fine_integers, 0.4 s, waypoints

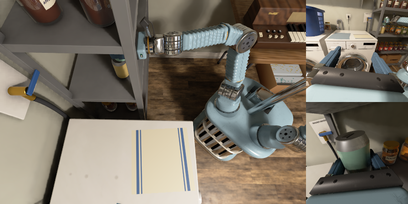R 504 -642 185, 70 -70 -12, -71 -70 -1, 68. L 352 299 109, 60 -79 -7, -79 -59 -13, 94. Camera 689 -245 645, -27 -26 -93, -72 69 1
50445,-64185,18520,18806,-7908,16654,6829,35191,29942,10896,17122,-9919,17039,9400

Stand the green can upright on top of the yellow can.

51702,-65312,17574,18771,-7893,16680,6600,35191,29944,10897,17112,-9925,17045,9400
